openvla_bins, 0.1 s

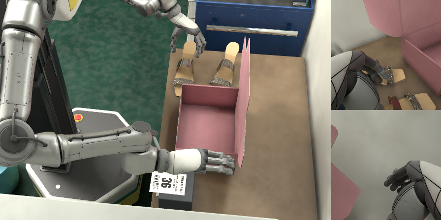R 143 161 1419, 71 35 61, 70 -24 -67, 91, tips 10 -2 134, 25 105 135, 6 104 135, -11 105 131. L 77 -221 1889, -7 84 54, -98 -15 11, 75, tips 11 -5 133, 25 -96 135, 6 -97 135, -11 -97 131. Base. Camera 2315, 0 -59 -81

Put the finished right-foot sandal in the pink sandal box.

128 128 128 128 128 128 224 128 128 128 128 128 128 128 128 128 128 128 128 128 132 133 128 128 129 185 128 127 128 128 128 128 128 128 128 128 128 128 128 128 128
